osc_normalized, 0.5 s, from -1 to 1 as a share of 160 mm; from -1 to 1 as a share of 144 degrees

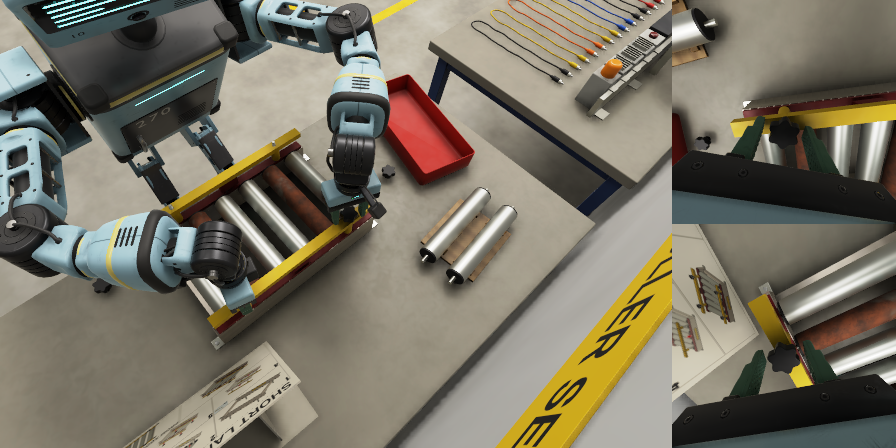R 614 -152 948, 0 -1 -100, -97 24 0, 52. L 616 137 949, 1 1 -100, -36 -93 -1, 52. Base. Camera 920 -201 1716, -35 34 -87, 66 75 3

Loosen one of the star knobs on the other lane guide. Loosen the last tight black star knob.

[0.003, -0.004, -0.002, 0.001, -0.002, -0.435, 0.05, -0.002, 0.001, 0.000, 0.002, 0.003, -0.432, 0.05, 0.000, 0.000, 0.000]
